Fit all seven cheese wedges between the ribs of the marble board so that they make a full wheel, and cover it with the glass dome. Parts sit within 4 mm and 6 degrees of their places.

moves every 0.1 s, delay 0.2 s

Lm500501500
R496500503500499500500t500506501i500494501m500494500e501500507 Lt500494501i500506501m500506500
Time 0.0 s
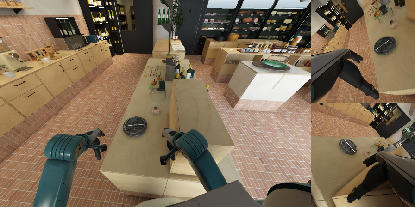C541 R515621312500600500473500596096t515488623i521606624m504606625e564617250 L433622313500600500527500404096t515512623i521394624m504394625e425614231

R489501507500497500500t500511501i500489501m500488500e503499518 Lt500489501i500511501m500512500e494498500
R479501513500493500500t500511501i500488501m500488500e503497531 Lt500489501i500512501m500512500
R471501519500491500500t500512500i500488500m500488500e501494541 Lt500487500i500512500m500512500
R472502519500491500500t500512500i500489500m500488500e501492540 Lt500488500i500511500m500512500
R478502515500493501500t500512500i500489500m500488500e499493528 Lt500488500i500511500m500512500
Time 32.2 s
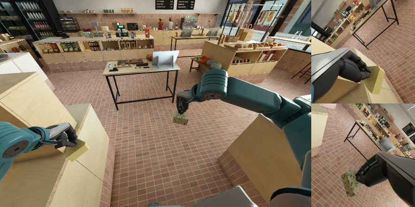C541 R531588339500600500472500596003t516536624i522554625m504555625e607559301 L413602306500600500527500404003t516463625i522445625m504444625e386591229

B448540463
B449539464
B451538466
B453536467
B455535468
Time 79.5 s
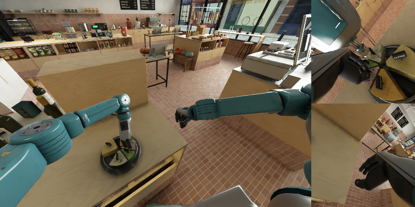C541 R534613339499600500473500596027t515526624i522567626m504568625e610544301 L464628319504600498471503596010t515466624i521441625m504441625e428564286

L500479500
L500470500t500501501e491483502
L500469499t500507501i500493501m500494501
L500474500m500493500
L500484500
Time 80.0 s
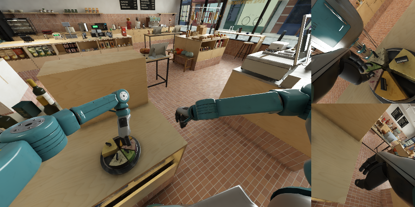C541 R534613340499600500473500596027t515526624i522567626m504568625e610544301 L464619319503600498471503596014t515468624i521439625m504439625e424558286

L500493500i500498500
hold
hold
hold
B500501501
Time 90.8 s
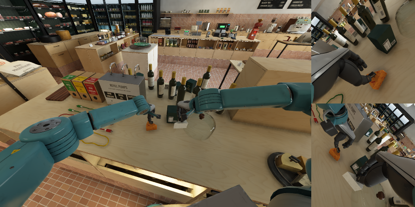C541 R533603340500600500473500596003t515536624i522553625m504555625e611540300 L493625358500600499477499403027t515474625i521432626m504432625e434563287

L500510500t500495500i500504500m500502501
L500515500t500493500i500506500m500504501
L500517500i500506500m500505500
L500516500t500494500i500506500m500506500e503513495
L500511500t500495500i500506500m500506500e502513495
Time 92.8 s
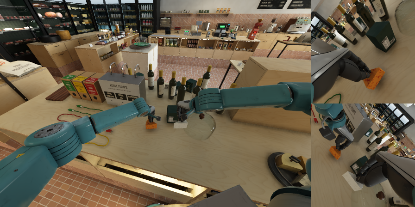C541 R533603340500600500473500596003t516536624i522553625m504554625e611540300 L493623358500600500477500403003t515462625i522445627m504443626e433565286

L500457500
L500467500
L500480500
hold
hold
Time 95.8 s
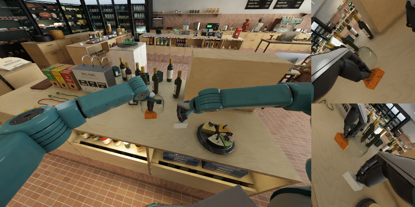C541 R534603340500600500473500596003t516536624i522553625m504554625e611540301 L493603359500600500477500403003t515462625i522445627m504443626e430554288

Lt503484495i499512495m501506497 B506462458
B507452448
B508444440
B509440435
B509438432
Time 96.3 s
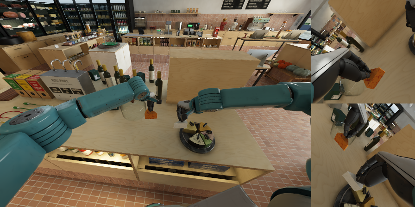C541 R534603340500600500473500596003t516536624i522553625m504554625e611540300 L493603358500600499477499403003t515463625i522446626m505444626e431554288

B509439432
B508442436
B507448443
B506456452
B506467462
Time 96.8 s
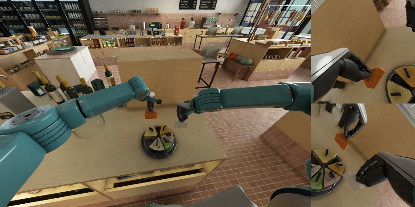C541 R533603340500600500473500596003t516536624i522553625m504554625e610540300 L493603358500600499477499403003t515463625i522446626m505444626e430554288

B504478475
B502490489
hold
hold
hold
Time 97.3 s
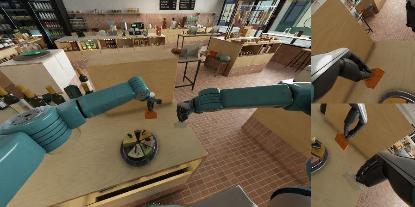C541 R533603340500600500473500596003t516536624i522553625m504554625e611540300 L493603358500600499477499403003t515463625i522446626m505444626e430554288

hold
hold
hold
hold
R497500500500494500500 L494499491501495500500
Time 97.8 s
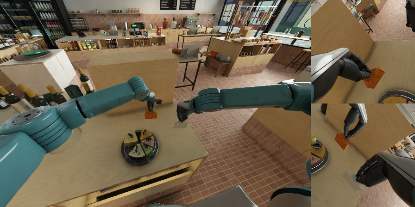C541 R533603340500600500473500596003t516536624i522553625m504554625e611540300 L493603358500600499477499403003t515463625i522446626m505444626e430554288

R493500501500487500500 L487499480501488500500
R487500501501478500500 L477499466501480500500
R483499501501471500500 L470499456501474500500t504483494
R481499502501467500500 L466499449501470500500
R480500502500465501500t501512496 L465500448501468501500e477505491
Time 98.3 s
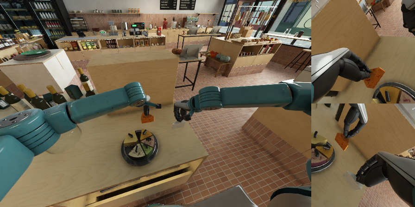C541 R529603340500600500446500584003t516536624i522553625m504554625e611540300 L484603346500600502503502400003t515463625i522446626m505444626e420556285

R480500502500465501500e490492509 L466503449501469501500e483507492
R480499503501465501500 L469508453501472502500e487505493
R480499503501465501500 L476518464501478502500e492501496
R480500503501465501500 L484526477500485501500e497497499
R481501503501465501500 L492524489
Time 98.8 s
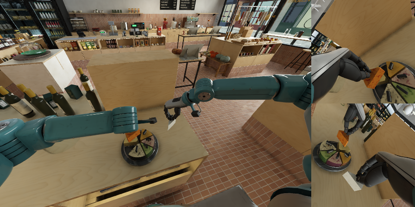C541 R518603341499600501407499536003t515536624i522553625m504554625e605537306 L468606322498600505551506414003t516462625i522445626m505444625e410559281

R482500502501467501500 L497516496499498501500
R485499500500474501500 L500510499
R489499500500482501500 L501505500
R495500500500491501500 L500502500
R499500500500497500500
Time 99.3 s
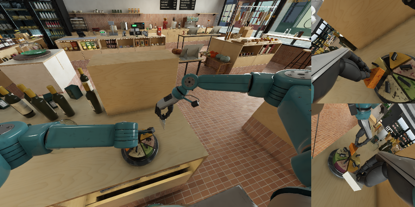C541 R509603342497600500401497484003t515536624i522553625m504554625e594542313 L466615319497600505556505418003t516462625i522445626m505444625e410561281

hold
hold
hold
R500500500 L500507500497499499500
L500514501495498499500
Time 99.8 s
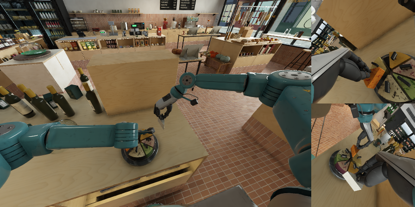C541 R509603342497600500402497483003t515536624i522553625m504554625e593542313 L466615319497600504556505418003t516462625i522445626m505444625e410561281

L500520501e503507500
L500522500e503508499
L500520500e502508498
L500515500
L500511500
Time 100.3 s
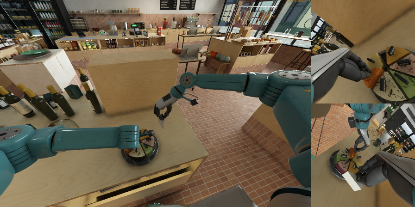C541 R509603342497600500401497483003t515536624i522553625m504554625e593542313 L466624319498600500558501418003t516462625i522445626m505444625e412565280

L500510500t503487496i498509497m500504498
L500506500t501496499i499503499m500501499
L500502500t500501500i500499500m500499500
L500501500t500501500i501499500m500499500
Lt500502500i501498500m500498500
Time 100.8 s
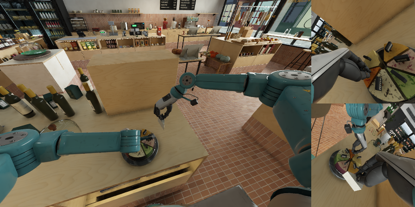C541 R509603342497600500401497483003t515536624i522553625m504554625e593542313 L466629319498600500558501418006t515464625i522444627m505442626e412567280

Lt500502500i500498500m500497500
Lt500505500i500493500m500495500
Lt500504499i499494499
Li499496499m500499500
Lt500501499i499499499
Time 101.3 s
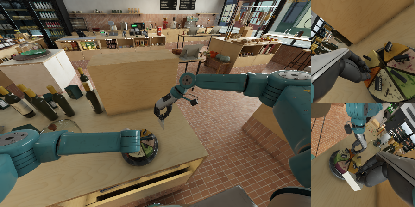C541 R509603342497600500401497483003t515536624i522553625m504554625e593542313 L466629319498600500558501418015t515468625i522438626m505438626e412567279

R496498499 L500495500i499501500
R487495498 L500485500t500499500
R473493497 L494473501
R455494495m501494497 L480464503
R442499493e455495517 L464463506t500504500i500496500m500495500e468473490
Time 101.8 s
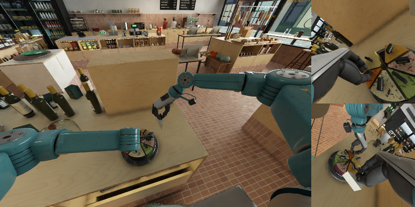C541 R501601341497600500401497483003t515536624i522553625m504554625e589542315 L464621319498600500558501418015t515468624i521438626m505438626e410564280

R439505491e449497515 L449472509499499499500t500510500i500490500m500490500e459475481
R447513492501500500500e453503511 L440482511t500515500i500485500m500485500e455482472
R462525494e464512506 L437488511t500513500e456485467
R478531497e477517503 L437490511501499500500t500508500i500493500m500493500e462486466
R491526499e489515501 L437491511e467488465
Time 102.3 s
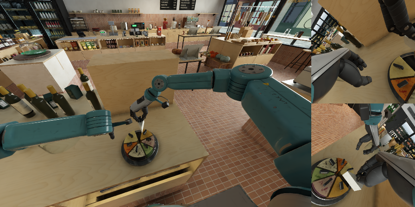C541 R477606338498600500402498483003t516536624i522553625m504554625e567542322 L439609323499600499558500419041t515481624i521425626m505425626e390553269

R499517500e497510500 L436492512e472490466
R501509500e499505500 L436492512
R501505500 L436492511500499500500
L436491511
L436491511
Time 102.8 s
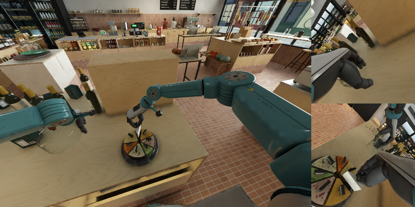C541 R474615338497600501401498483003t516536624i522553625m504554625e563547322 L405605330499600500559500420047t515484624i521423626m505423626e376548251

L436491512501499500500
L436493511e495495490
L438496511e498496496
L444501510500500500500e500499499
L453511508
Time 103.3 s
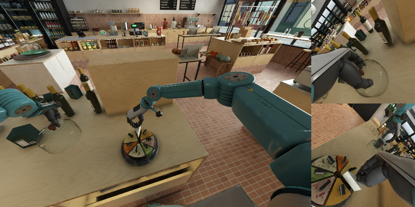C541 R474615338497600501401497483003t516536624i522553625m504554625e563547322 L371601336500600500560500420047t515484624i521423626m505423626e372546244

L465517506500499500500
L482518504
L495515501
L500509500
L500504500
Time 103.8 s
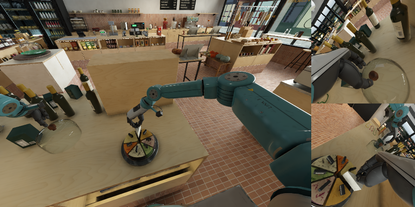C541 R474615338497600501401497483003t516536624i522553625m504554625e564547322 L356608338500600499561499421047t515484624i521423626m505423626e373549247

hold
L501501500
hold
hold
R499507500500500499500 L500507500
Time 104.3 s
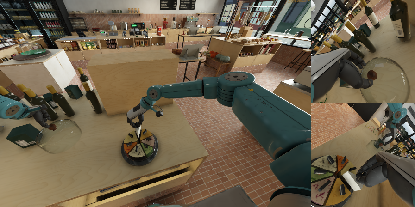C541 R474615338497600501401497483003t516536624i522553625m504554625e563547322 L356609338500600500561500421047t515484624i521423626m505423626e374549247

R499515500500499498500 L500515500t500496500i500504500m500503500
R500521500 L500522500t500494500i500506500m500506500
R500522500 L500524500t500494500i500506500
R500520500 L500521500t500495500i500506500m500506500
R500515500 L500516500t500496500i500506500m500506500
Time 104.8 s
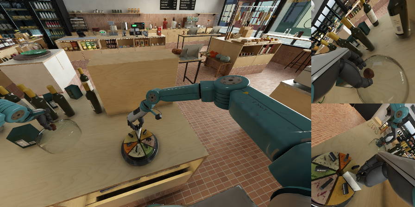C541 R474623338499600501402499482003t516536624i522553625m504554625e561552322 L356617338500600499561500421037t515480624i521428626m505427626e375553248

R500511500 L500509500t500496500i500506500m500506500
R500510500t501509498i499493498m500496498 L500504500t500496500i500507500m500506500
R501506500t500503499i500498499m500499499 Lt500495500i500507500m500506500
Rt500499500i500501500m500501500 Lt500495500i500507500m500506500
R501501500i500502500m500502500 Lt500495500i500501499m499506500
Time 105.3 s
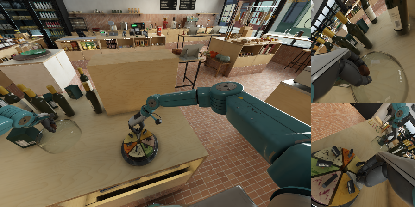C541 R474629338499600501402499482004t515535625i522553626m504554625e560556321 L356622339500600500561500421023t515474625i521436626m505436626e375555248

Rt500499500i500502500m500502500 Lt500500499m499506500
Rt500498500i500502500m500502500 Lt500495499i500507498m500501499
Rt500496500i500504500m500504500 Lt500491497i500511497m500501498
Rt500497500i500503500m500503500 Lt501485497i499514497m501502498
Rt500499500i500504500m500504500 Lt501487497i499512497
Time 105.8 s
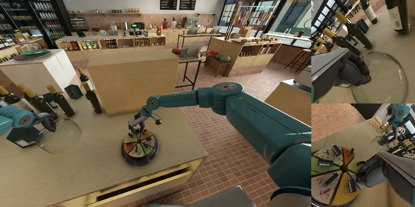C541 R474629338499600501402499482010t515532624i522557626m504558625e561556321 L356622338500600500561500421018t515472624i521438626m504440626e375555248

R500495500t500501500i500503500e500493501 L501496500t501486497m500504499
R500485500 L500488499t501486496i499512496m500504498
R505473500501504500500 L504478499501501500500
R518464500500513500500 L514468499501503500500e494484492
R531465501500521500500i499501500 L526465498500505500500
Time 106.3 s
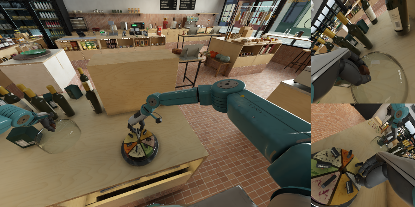C541 R476621338499600502401499487015t515532624i522561626m504561625e563551321 L358617338500600500560500420017t515472624i521439626m504441625e375553247

R540479502500528500500 L533471497500506500500
R545492500499531500500e542477489 L536479496500507500500
R549497499498535500500e551503484 L540484495500508500500
R554498502499540500500e555515479 L546485495500508500500
R558499504500542500500 L550487495499509500500
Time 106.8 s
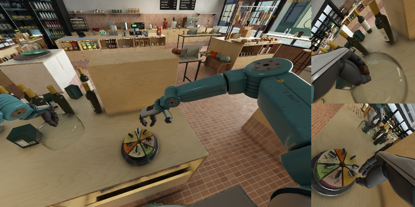C541 R496613338500600501406500534015t515532624i521562626m504561625e585538317 L374606336500600501551501414017t515472624i521439626m504441625e372548243

R557499504500542500500 L549487495499509500500
R555500503499541500500 L548488494499509499500
R552500502499538500500 L548488494500509499500
R543500502500531499500 L549487495500509500500e504494510
R531500502500522499500 L549487495500509500500e507492515
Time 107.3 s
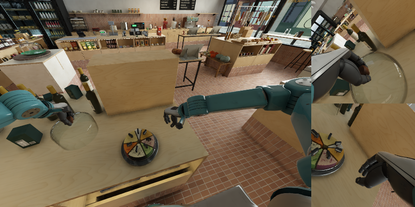C541 R527613340499600500458499591015t515532624i521562626m504561625e607545304 L402599333500600500535500406017t515472624i521439626m504441625e373546246

R516501501500512499500 L549488495499509500500
L548488495499509500500
L548488494500509499500
L549487494500510499500
L549487494500510500500e514493521
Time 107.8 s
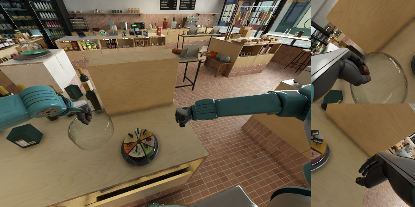C541 R533613340500600501473499596015t515532624i521562626m504561625e610545301 L428593330500600500519500402017t514472624i521439626m504441625e378544254

L549487495500509500500e518492524
L548488495500509500500e520493524
L548488495500509500500e523493525
L548488494500509500500e524493524
L549489494500509500500e526494524
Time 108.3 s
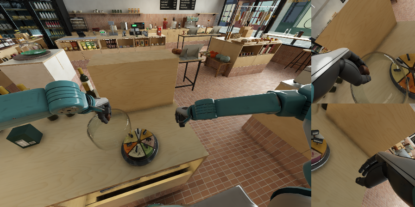C541 R533613340500600501473499596015t515532624i521562626m504561625e610545301 L453588328500600500502500400017t514472624i521439626m504441625e387540267

L547492495500509499500e527495522
L545499495499508499500e526498520
L535510496500507500500
L524523497500505500500
L512530498
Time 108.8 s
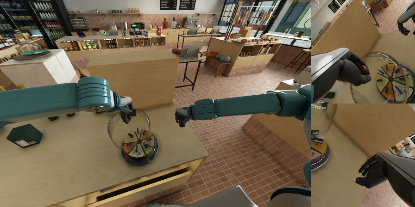C541 R533613340500600501473499596015t515532624i521562626m504561625e609545301 L474588325500600500489500401017t515472624i521439626m504441625e401540278

L504532499
L500525500
L500517500
L500509500
L500504499
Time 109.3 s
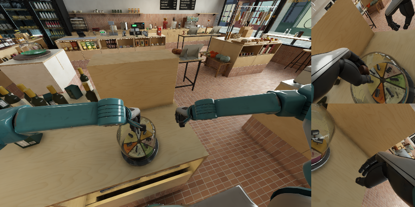C541 R533613340500600501473499596015t515532624i521562626m504561625e610545301 L477602325500600500487500401017t514472624i521439626m504441625e403549279

L500500500
hold
Lt503485496m500502499
hold
hold
